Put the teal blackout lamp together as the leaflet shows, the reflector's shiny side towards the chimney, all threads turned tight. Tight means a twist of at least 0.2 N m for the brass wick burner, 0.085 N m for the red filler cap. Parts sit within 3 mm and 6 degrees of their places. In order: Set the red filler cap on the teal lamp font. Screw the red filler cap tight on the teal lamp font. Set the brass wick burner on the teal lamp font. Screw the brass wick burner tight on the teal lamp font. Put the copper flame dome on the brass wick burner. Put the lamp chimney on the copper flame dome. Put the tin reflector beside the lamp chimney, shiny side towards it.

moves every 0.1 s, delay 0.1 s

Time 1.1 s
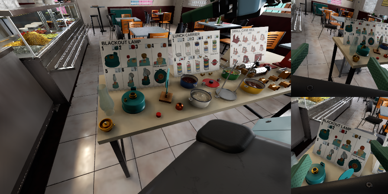C542 R529503340444529578571468563110e621534305 L394534217510507599599504490110e404605149 E464542

hold
R500497499 L500497500
R501489499e502489497 L501489499e501490497
R502479498501500501500e502481497 L501480498501500501500e503481495
R501474498e504473493 L501475499e502475495
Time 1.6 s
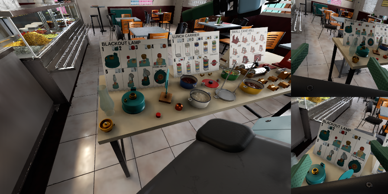C542 R529502340444528578571468563110e621534304 L394533217510506599599504490110e403605149 E464542

R500473499e506467489 L500473500e499473495
R500475500e505469491 L500475500e501475496
R500479500e504473493 L500480500e504478497
R499485502e504478495 L499485501e508482497
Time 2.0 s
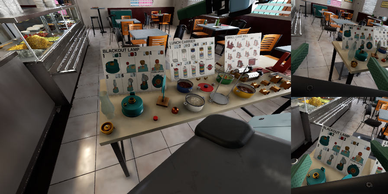C542 R527502343444528578571469563110e621531304 L392533220510506599599505490110e401604151 E464542

R498495503499500499500e502487499 L498494502499500499500e510488497
R498502502e500496501 Le507496498
hold
L500500500
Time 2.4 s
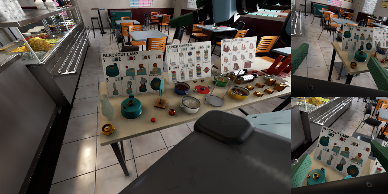C542 R523507347444529578571469563110e619533306 L389538224510507599599503489110e402606153 E464542

hold
hold
R501505504500500497500
R501515510500500493492
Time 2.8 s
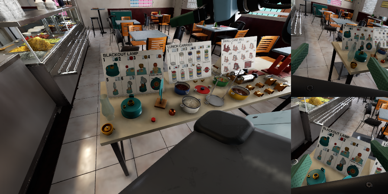C542 R524507347444529578571468563110e619532306 L389537224510506599599504490110e402606153 E464542

R502529516499499487500
R503543521498497480482
R505554520497495475500
R505562516496493471487
